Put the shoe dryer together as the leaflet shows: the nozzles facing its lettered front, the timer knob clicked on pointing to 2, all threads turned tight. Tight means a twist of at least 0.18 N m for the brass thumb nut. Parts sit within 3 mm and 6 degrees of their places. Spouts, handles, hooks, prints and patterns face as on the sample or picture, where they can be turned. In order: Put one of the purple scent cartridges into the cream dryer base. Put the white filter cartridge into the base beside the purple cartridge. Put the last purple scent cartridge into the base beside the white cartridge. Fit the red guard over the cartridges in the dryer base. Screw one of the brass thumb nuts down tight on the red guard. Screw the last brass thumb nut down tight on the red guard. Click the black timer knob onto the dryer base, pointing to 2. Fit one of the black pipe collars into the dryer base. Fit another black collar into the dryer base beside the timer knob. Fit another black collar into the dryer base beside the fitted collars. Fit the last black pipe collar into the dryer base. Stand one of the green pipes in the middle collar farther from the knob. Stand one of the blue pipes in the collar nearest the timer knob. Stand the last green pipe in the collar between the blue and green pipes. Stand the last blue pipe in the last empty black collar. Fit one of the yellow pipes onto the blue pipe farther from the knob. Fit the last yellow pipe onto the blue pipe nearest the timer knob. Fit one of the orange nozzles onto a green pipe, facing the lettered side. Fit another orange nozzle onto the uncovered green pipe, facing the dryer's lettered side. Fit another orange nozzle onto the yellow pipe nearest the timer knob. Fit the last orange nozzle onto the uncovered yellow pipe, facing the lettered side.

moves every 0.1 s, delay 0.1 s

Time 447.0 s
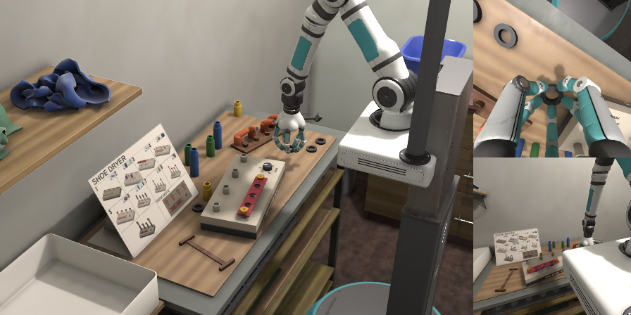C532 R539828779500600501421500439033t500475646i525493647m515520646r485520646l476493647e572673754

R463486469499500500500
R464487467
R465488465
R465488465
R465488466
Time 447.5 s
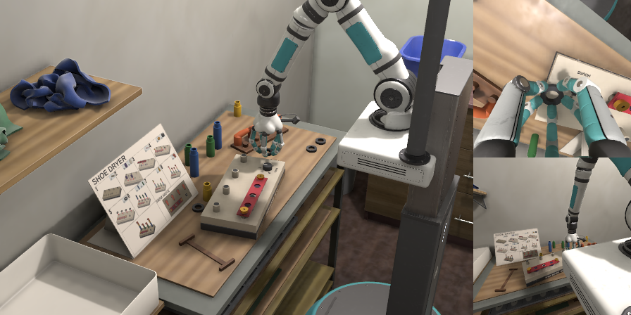C532 R518821761500600501421501439033t500475646i525493647m515520646r485520646l476493647e566671740

R465488467
R465489467
R466491468
R470497472
R476504477
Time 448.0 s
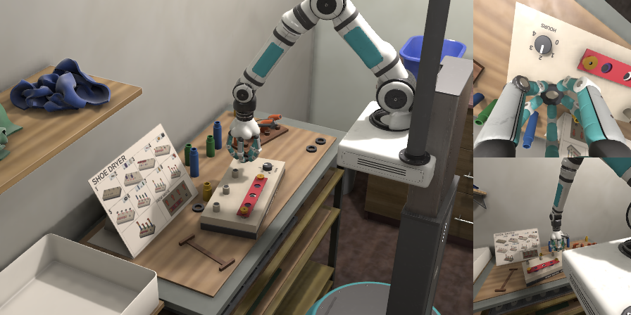C532 R498816743500600501421501439033t500475646i525493647m515520646r485520646l476493647e560673730

R484509485
R493510493r510490494l516504492
R498507498
R500502500
hold
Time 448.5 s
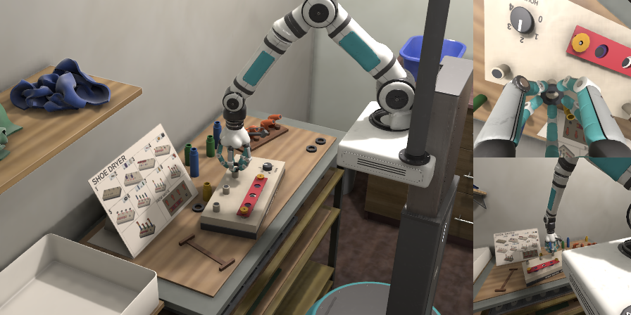C532 R491821737500600500421500439033t500475646i525493647m515520646r486520646l476493647e554678727

hold
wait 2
R502499502
hold
R502499501
hold
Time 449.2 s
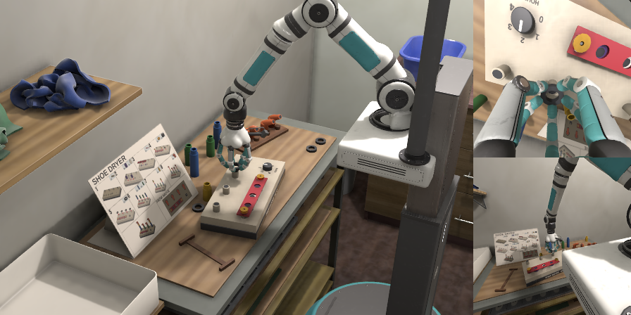C532 R491821737500600500421500439033t500475646i525493647m515520646r486520646l476493647e554678727

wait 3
Rt500510495m490490494r509490494
hold
hold
R501502500
R501505500
R501507500
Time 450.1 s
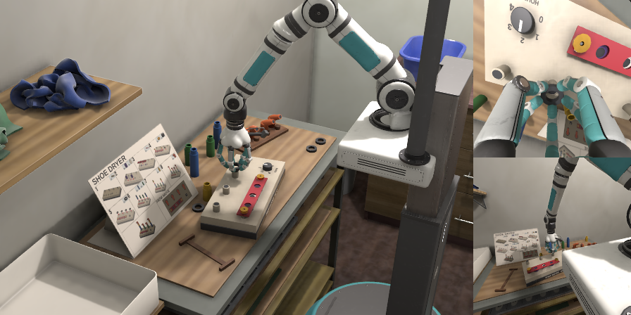C532 R491821737500600500421500439033t500476646i525493647m515520647r486520646l476493647e554678727

R502509500
R502512500
R501514501
R501512501
R501507500
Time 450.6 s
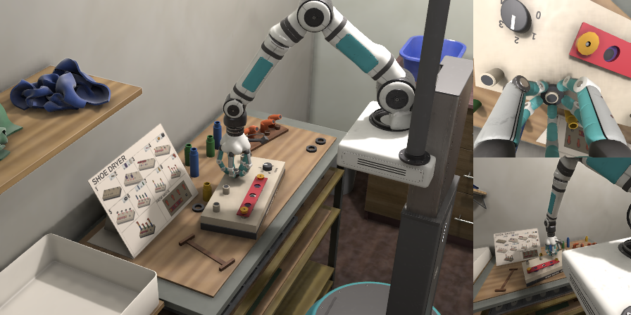C532 R491827737500600500421500439033t500476646i525493647m515520647r486520646l476493647e550682728

hold
hold
R501499501
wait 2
R501498500t500507497i488503495m492491495r507492496l512502495
Rt500502499i496501499m497497499r502497499l504501499
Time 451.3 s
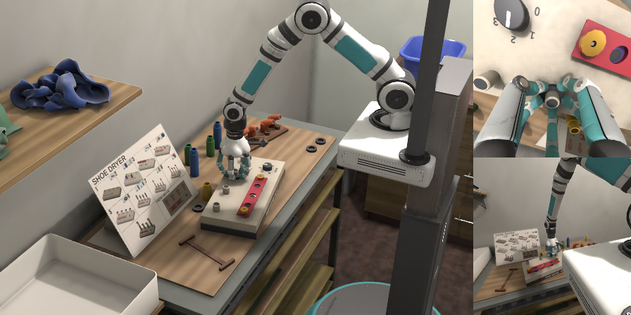C532 R491830737500600500421500439034t500476646i525493647m515520647r486520646l476493647e549683728

R502498500t500499500i501500500m500501500r500501500l499500500
hold
Rm500501499r500501499
Rt500499500i501500500m500501500l500500499
Ri500500499m500500499
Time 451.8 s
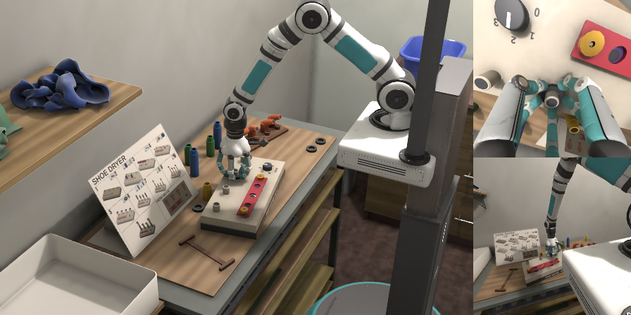C532 R491829737500600500421500439037t500474646i527492647m516522647r484522646l474492647e550683728

R502494501t500496500i504499500m502503500r498503500l497499500
R504487503t500493500i506497500m505506500r496506500l491497500
R511481509t500493500i506497500r496506500l492497500
R520479516m503504500l495498500
R529482524
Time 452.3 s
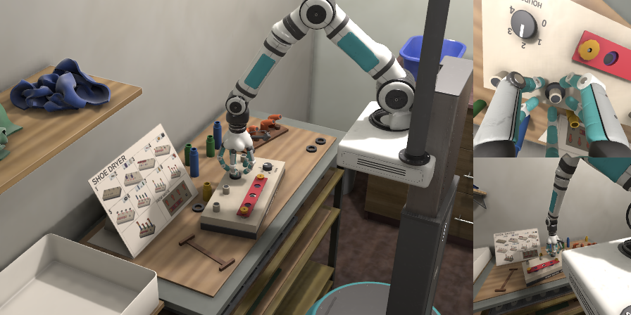C532 R494823740500600500421500439051t500466646i533490647m520527647r481527646l467490647e553679728

R536488531
R539494534
R539498534
R539501534
R539502535
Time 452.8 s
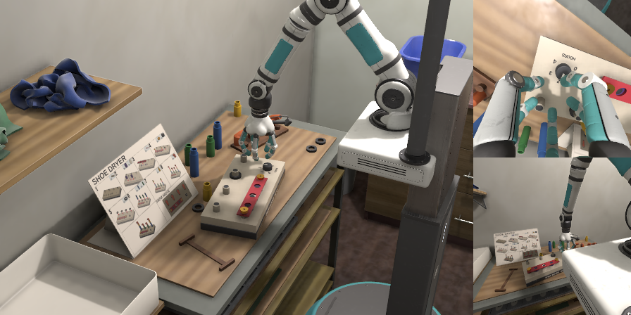C532 R514819757499600500421499439054t500465646i534489647m521528647r480528646l466490647e565671736

R538502536
R537502537
R535503538
R535503539
R535503539
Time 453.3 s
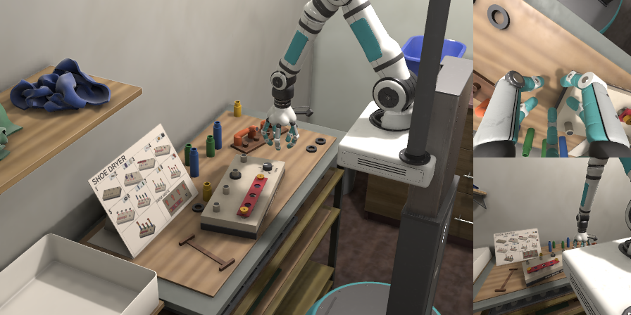C532 R535821777499600500421499439054t500465646i534489647m521528647r480528646l466490647e573669747

R535503538
R536503537
R536503537
R536503537
R536503536
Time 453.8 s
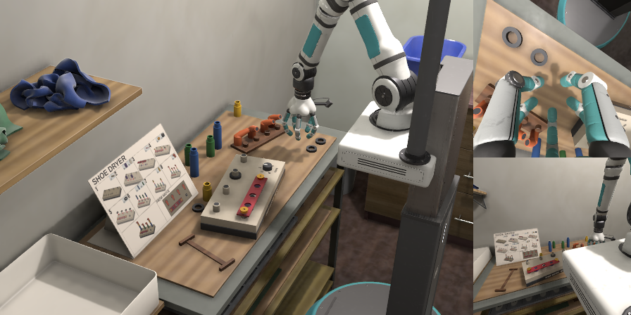C532 R555823798499600499421499439054t500465646i534489647m521528647r480528646l466490647e583670759

R536506535
R535510534
R530514529
R524517522
R515517513
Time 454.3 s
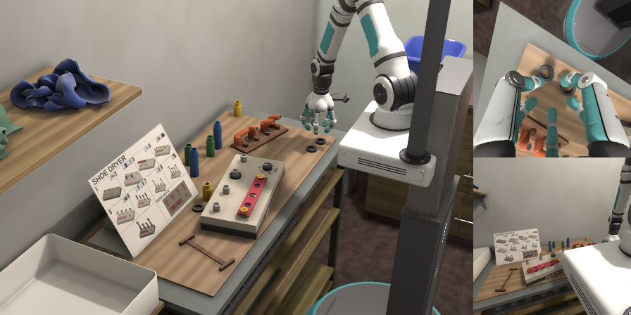C532 R573829815500600499421499439054t500465646i534489647m521528647r480528646l466490647e592675771

R508515506
R503509502
R501503500
hold
hold
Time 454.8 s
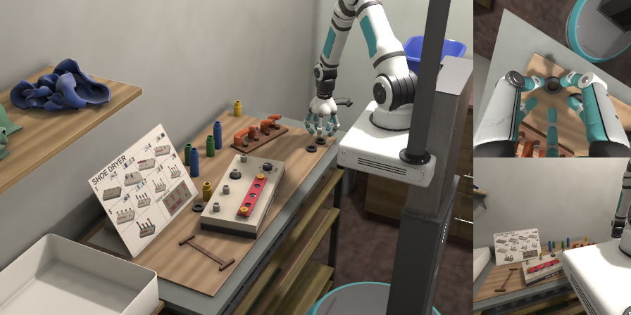C532 R576835818500600500421500439054t500465646i534489647m521528647r480528646l466490647e592680777

R501500499
hold
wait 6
R500499498
hold
R500499498
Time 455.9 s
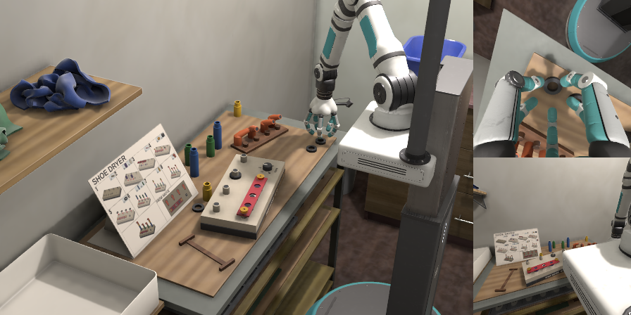C532 R576835818500600500421500439054t500465646i534489647m521528647r480528646l466490647e592680777

hold
hold
R501509499t500501500i499500500m499499500l502500500
R501518499t500504500i495501500m497496500r502497500l505501500
R500519499t500504500l505501500
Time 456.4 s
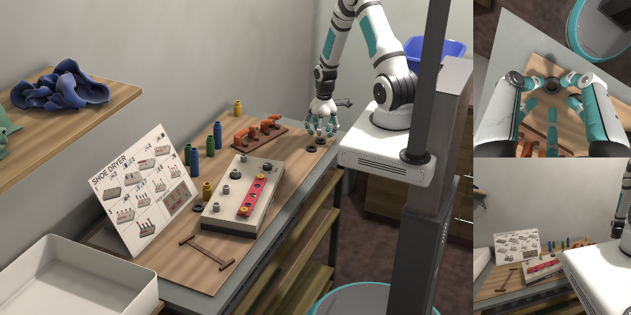C532 R576837818500600500421500439054t500465646i534489647m521528647r480528646l467490647e592682778

R500515499t500504500i495502500m497496500r502497500l505502500
R501509499t500504500i495502500m497496500r502497500l505502500
R501503499t500504500i495502500m497496500r502497500l505502500
Rt500504501i495502500m497496500r502497501l505502500
R500500499t500504501i497501500m497496500r502497501l503501500
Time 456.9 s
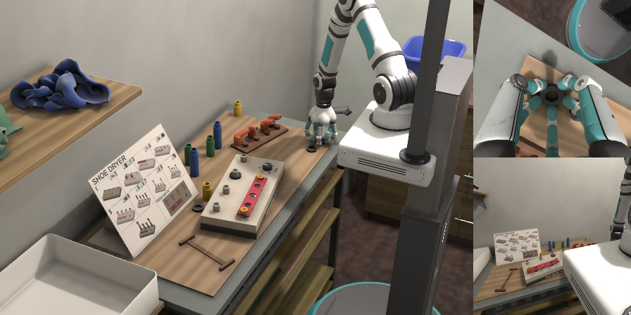C532 R576844818500600500421500439041t500472646i527491647m516522647r483524646l474492647e590687782

Rt500505500i500500499m498498500r503496500l501500499
Rt500501499m500499499r503495499
Rt500503499i497501499m498497499r501498499l503501499
Rt500507497i491502497m495493497r504495497l509502497
Rt500511496i486504495m491489495r507491495l514504495
Rt500512494i484505493m490487492r509488493l516504492
Ri485504493
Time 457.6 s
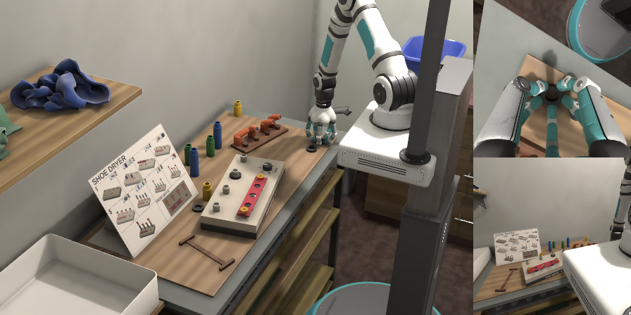C532 R576844818500600500421500439034t500476647i524493647m515520647r485521647l475493647e590687782

hold
Rt500511495l515503493
R501499499
R499494498
R496487495
R486479488
R476475480
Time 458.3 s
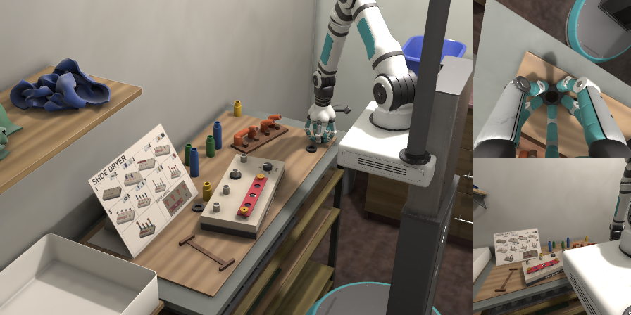C532 R574840816500600500421500439033t500476647i524493647m514520647r485520646l476493647e590685780

R469476473
R465479470
R463483469
R462485469
R462486469i485502493
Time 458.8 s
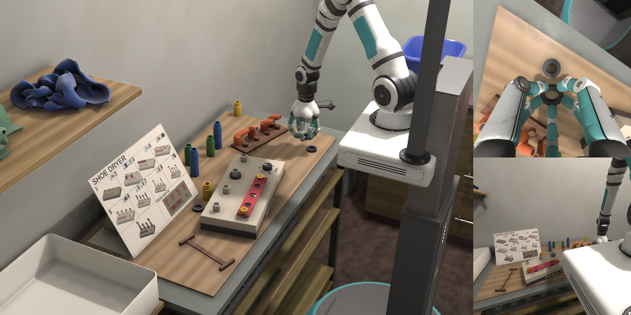C532 R555829801500600500420501439033t500476647i524493647m514520647r485520646l476493647e582675766

R462486469
R462486469
R462486470
R462486470
R461486471
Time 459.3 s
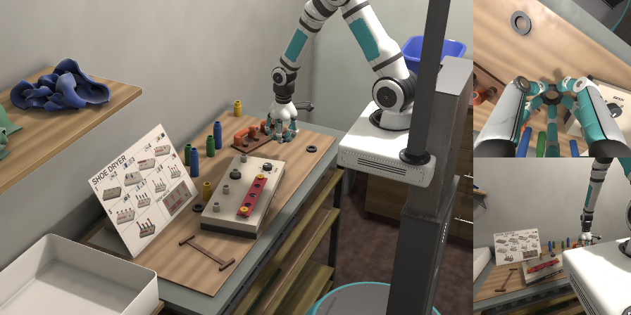C532 R533821785500600501421501439033t500476647i524493647m515520647r485520646l476493647e574672753

R461487471
R460488472
R461490472m490488493r509489494l516502493
R462494472
R467501476
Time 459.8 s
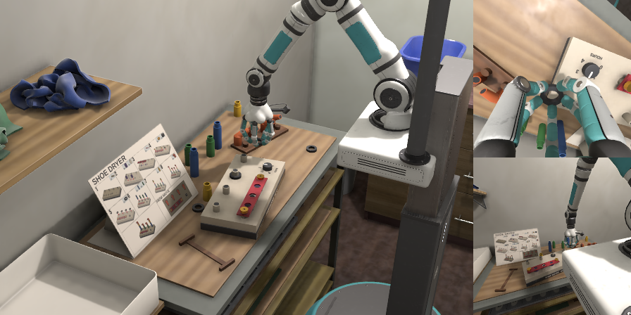C532 R510815769500600501421501439033t500475647i524493647m515520647r485520646l476493647e567672742

R475507481
R485511489
R493512495
R498508499
hold
